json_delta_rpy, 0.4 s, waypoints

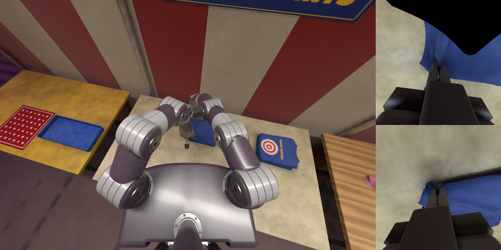R 562 -57 29, -1 -5 -100, -27 -96 5, 7. L 419 -13 30, 21 -11 -97, -26 -97 5, 7. Base. Head 0 60. Camera 10 0 912, 50 0 -87, 0 -100 0

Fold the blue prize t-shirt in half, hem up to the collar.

{"right": {"position": {"x": -0.3, "y": 1.3, "z": -8.4}, "rotation": {"roll": 0.2, "pitch": 0.0, "yaw": 0.2}, "grip": 0.08}, "left": {"position": {"x": 0.3, "y": 0.9, "z": -7.4}, "rotation": {"roll": -0.1, "pitch": 0.0, "yaw": -0.1}, "grip": 0.05}, "base": {"forward": 0.0, "left": 0.3, "turn_left": 0.0}}
